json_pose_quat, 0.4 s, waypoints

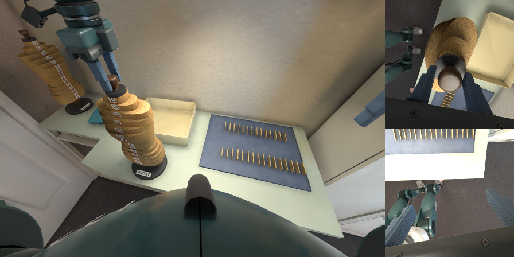R 301 -358 460, 0 0 -100, 0 -100 0, 110. L 435 225 445, -1 1 -100, 100 -5 -1, 41. Base. Head 2 48. Camera 108 3 634, 67 2 -74, 4 -100 0
{"right": {"position": [0.301, -0.358, 0.460], "rotation": [0.001, 1.000, 0.000, 0.000], "gripper": 0.110}, "left": {"position": [0.435, 0.225, 0.445], "rotation": [0.008, -0.726, -0.688, 0.001], "gripper": 0.041}, "base": [0.000, 0.000, 0.000], "head": [0.037, 0.839]}

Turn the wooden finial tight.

{"left": {"position": [0.435, 0.226, 0.445], "rotation": [0.005, -0.622, -0.783, 0.000], "gripper": 0.037}, "head": [0.039, 0.839]}
